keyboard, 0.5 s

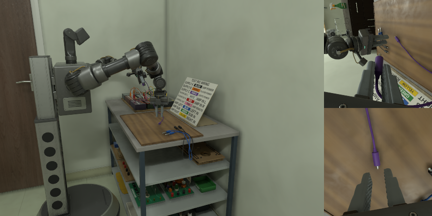R -19 424 1433, 0 100 0, 98 0 -17, 21. L -135 258 1685, 31 43 -85, 12 87 48, 12. Base. Camera 501, 0 26 97, 100 0 0

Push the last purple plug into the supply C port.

R> a2 f26 s1 e4 L> x12
